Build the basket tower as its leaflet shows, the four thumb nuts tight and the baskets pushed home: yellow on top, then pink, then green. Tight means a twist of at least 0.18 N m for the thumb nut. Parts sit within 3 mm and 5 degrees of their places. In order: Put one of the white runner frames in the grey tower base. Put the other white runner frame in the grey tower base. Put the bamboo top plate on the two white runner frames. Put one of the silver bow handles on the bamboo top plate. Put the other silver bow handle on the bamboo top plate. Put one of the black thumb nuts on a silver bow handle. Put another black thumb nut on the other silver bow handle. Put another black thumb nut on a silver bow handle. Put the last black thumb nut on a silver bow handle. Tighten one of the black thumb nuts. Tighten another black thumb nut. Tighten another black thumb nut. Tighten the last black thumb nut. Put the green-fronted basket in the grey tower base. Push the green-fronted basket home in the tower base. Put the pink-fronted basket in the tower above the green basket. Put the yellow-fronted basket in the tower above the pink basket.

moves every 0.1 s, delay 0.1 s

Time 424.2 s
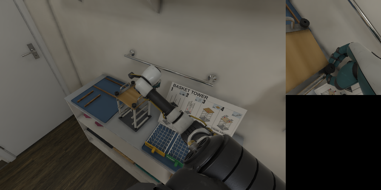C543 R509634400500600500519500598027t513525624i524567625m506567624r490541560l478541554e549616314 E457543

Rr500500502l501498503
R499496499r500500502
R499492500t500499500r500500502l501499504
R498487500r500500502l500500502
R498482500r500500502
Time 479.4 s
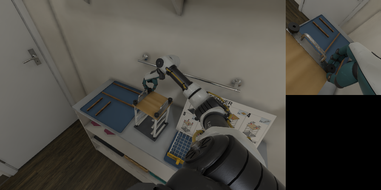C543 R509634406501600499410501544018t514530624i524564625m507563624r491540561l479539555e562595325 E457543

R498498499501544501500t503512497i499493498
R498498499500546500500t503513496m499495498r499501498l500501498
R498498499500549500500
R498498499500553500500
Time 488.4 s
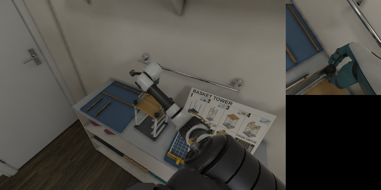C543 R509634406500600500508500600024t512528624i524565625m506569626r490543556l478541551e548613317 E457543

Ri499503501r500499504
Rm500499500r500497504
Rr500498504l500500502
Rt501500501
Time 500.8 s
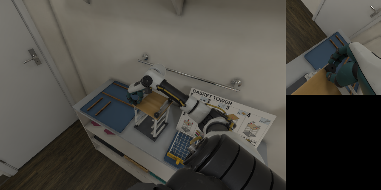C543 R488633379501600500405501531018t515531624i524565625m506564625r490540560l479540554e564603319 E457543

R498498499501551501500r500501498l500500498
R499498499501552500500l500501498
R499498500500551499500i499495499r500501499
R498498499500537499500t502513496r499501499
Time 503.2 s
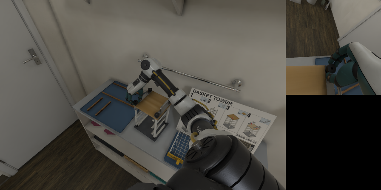C543 R488633379500600500407500465020t515530624i524565625m506564625r490540566l479539559e549604325 E457543

R500498498500526500500r500500497l501500497
R500498498500543500500m500497499r500500497l501500497
R500498498500548500500t501508498r500500497
R499498498500548500500t502510498i499494499m500496499r500500497l500500498
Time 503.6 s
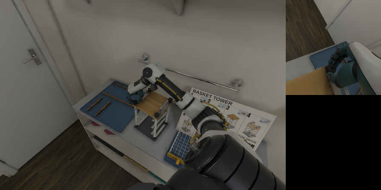C543 R488634379501600500400501505018t514531624i524565625m506564625r490540562l480539555e559603321 E457543

R499498499501549500500t503511497i499494498m500495498r500500497l500500498
R498498499501550500500t503512497i499493498m500494498
R498498499501552500500r500501498l500501498
R499498500501553500500
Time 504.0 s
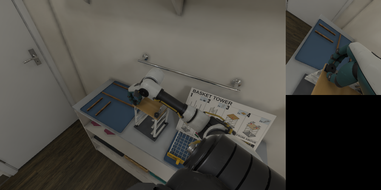C543 R487634379500600499426501568018t514531624i524564625m506564625r491540559l479539553e563608314 E457543

R499498499501546500500t502508498i499496499m500497499
R499498499500527499500t500502500i500499500m500499500r500499501l500499501
R499498500500503499500t500499500i500502500m500502500l500499501
R500498500500477499500t501497500i500504500m500504500
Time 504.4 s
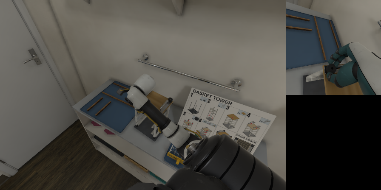C543 R488633379499600500469500595019t513530624i524565625m507564625r491540558l479539553e545624305 E457543

R500499499500458499500
R500499499500450499500i500501500m500502500
R500498499500449500500
R499498499500450501500t500499500r500500501l501500501
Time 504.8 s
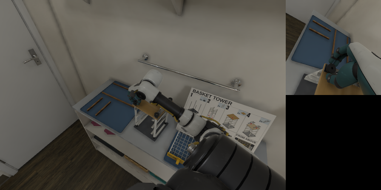C543 R487634379501600500423501563025t515528624i524568625m507567625r491539559l479539553e560612312 E457543

R498497499500452501500t500498500i500501500r500500502l500500503
R498498499499451501500t500504500i500495500m500496500r499501507l500500506
R498498499499450500500
R498498499500452501500m500496500l500500504
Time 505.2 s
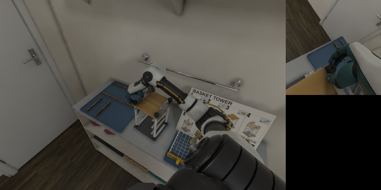C543 R488634379501600500400501500022t515528624i524566625m507566625r490540563l479539557e562603320 E457543

R498498499500470501500t500502500i499499500m500499500
Rt501508498i499497499m500499499r500500499l500501499
Rt501512496i499495498m500497498r500500497l501500497
R501498498500505499500t501514496m499496498l501501497
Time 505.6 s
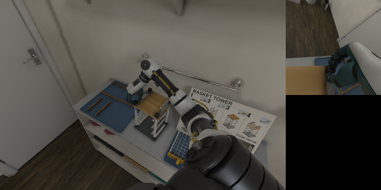C543 R487633379500600500406500465019t515529624i524564625m506564625r490540565l478539559e550604325 E457543

R500498498500523499500r500500497l501501497
R500498498500541500500t501513496i499493498m500495498r500500497
R500498498500549501500t502511497m500496499l500500498
R499498498501548501500t502512497m500495499r500500497l500500498
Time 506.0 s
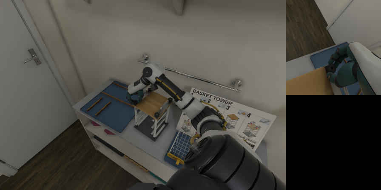C543 R488634379501600500400501503017t514531624i524564625m506563624r490540561l479540555e558603321 E457543

R499498498501548500500l500500498
R498498499500551500500r500501497l500501498
R498498499500552500500i499492498l500501498
R499498499501552500500
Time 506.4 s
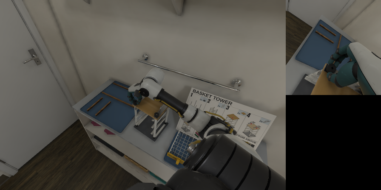C543 R487634379500600499425500566017t513531624i524564625m506563625r490541558l478541553e564608314 E457543

R499498499501549499500t504513496i499493498r500501498l500501498
R499498499500531499500
hold
Rr500502499
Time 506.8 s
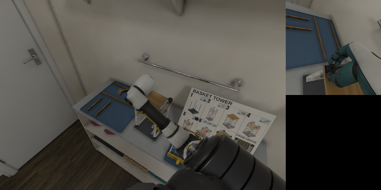C543 R488634379499600500470500595017t514531624i524564625m506563625r490542556l478542551e544624305 E457543

hold
R499498499t503510497i499494498m500497498
Rt501505498i499497499m500498499r500499500
R499498499500499499500t499500500i499500500m500501500
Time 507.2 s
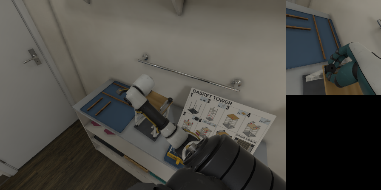C543 R488634379500600500470500596018t514531624i524564625m506563624r490543556l478542551e543624304 E457543

R499498499500486500500t500498500i500502500m500502500
R499498500500467500500t500496500i500504500m500504500
R500498499500454500500
R501498499500450500500i500502500
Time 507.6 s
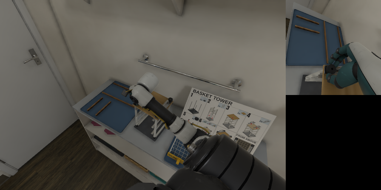C543 R488634379501600500444500583024t514527624i524567625m506566624r490542556l478542551e552620308 E457543

R500498498499450501500r500499502l500499501
R498498499499451501500m500501500r500497503l500498504
R498498499500452501500t501502500i500498500m500499500r500498510l501497508
R498498499500451501500t501504500i500496500m500497500l501498508
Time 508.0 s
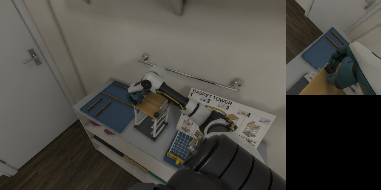C543 R487634379501600500404501527026t514526624i524568625m506567625r490540558l478540553e564604317 E457543

R499498499499449501500i500496500m500497500
R498498499499458501500t500503500i500496500m500496500
R498498499500479500500t500499500i499500500m500501500
Rt500505499i499498500m500499500r500501499l500501499
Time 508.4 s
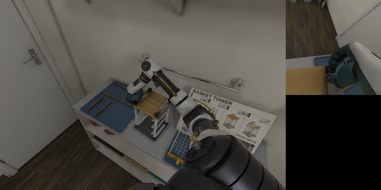C543 R487634379500600500406500466020t515528624i524564625m506564625r490540566l479539560e551604324 E457543

R501498498t501511497i499496499m500498499r500500497l501500497
R501498498500512500500t501514496i499494498m500495498
R500499498500531500500r500500497l501501497
R500498498500545500500t502513497i499493498m500495499r500500497l501500497
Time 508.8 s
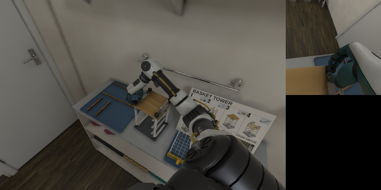C543 R488634379500600500403500476018t514531623i523564625m506563624r490540563l479539557e551604324 E457543

R500498498500549500500r500500497
R499498498501548501500t503512497r500500497l500500498
R498498498501550500500i499492498r500500497l500500498
R498498499501552500500
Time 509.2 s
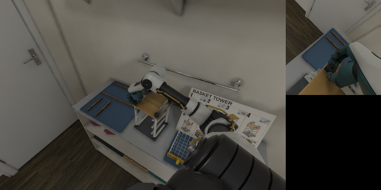C543 R488634379500600500409500542017t514531624i524564625m506563625r490540560l479539554e565603317 E457543

R498499499500552500500m500495498r500501498l500501498
R499498499500553500500
R499498499500541499500t501506498i499496499m500498499
R498498499500521499500t499500500i499500500m499500500r500499501l500499501
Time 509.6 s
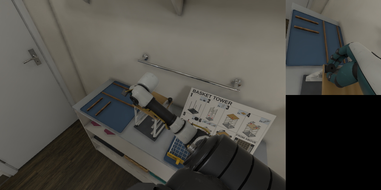C543 R488633379499600500460500592017t514531624i524564625m506563625r491541558l479540552e552620307 E457543

R499498500500495499500t500498500i500502500m500502500l500499501
R500499500501470499500t501497500i500504500m500504500
R501499499501454499500
R500498498500449500500
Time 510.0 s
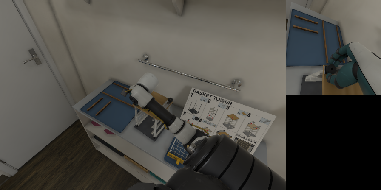C543 R488634379500600500445500584024t514527624i524567625m506566625r491540559l479539553e551620307 E457543

R499498499499450500500t501499500r500500502l500500502
R498498499499451500500t501499500m500501500r500500503l501499502
R498498500500451501500t501500501i500499500m500500501r499501507l500500505
R499498500500451501500t501504501i500495500m500496501l500500505
